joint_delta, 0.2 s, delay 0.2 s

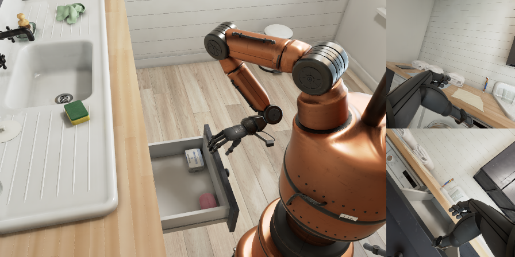R joints 99 72 -6 137 -66 -100 -42, 145 -378 919, 47 -31 -82, 70 -44 57, 65, tips 12 0 105, 18 78 105, 4 78 105, -11 79 102. L joints 21 48 -7 136 112 81 -129, 405 87 1128, 18 -95 -25, -95 -10 -29, 81, tips 13 10 103, 18 -89 104, 3 -89 105, -11 -90 102. Torso joints 291. Camera 822 -82 1769, -60 -36 -71, -54 84 2

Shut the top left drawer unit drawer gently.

R596528409378358498575501t500500500i500500500m500499500r500500500 L500502500499500501499500
